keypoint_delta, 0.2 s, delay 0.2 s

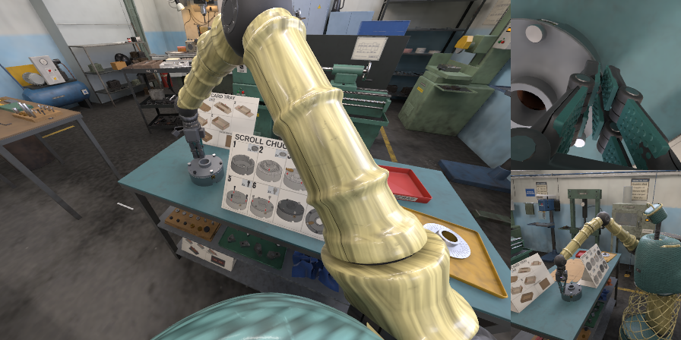R -274 470 680, 0 100 0, -7 0 100, 6. Base. Head -20 40. Camera 555, 0 64 77, 100 0 0

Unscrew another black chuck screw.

R499500500522501507478500494 B500500500
